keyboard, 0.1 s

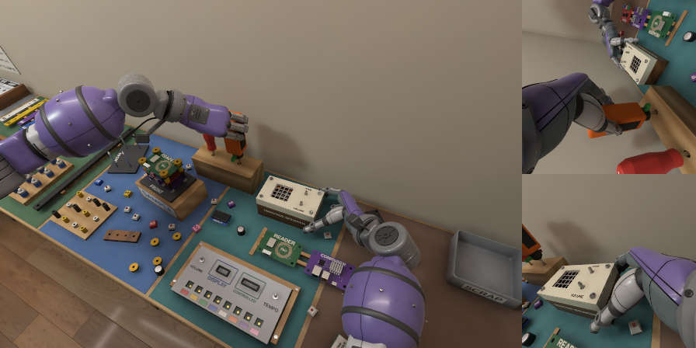R 85 593 416, -75 59 30, 37 0 93, 94, tips 15 -8 124, 24 101 125, 6 102 125, -10 40 66. L -108 442 550, 31 72 62, -89 0 45, 36, tips 17 -25 128, 23 -76 129, 2 -75 131, -16 -74 126. Base. Camera 630, -5 74 68, 100 7 0

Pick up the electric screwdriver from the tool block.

L> x15
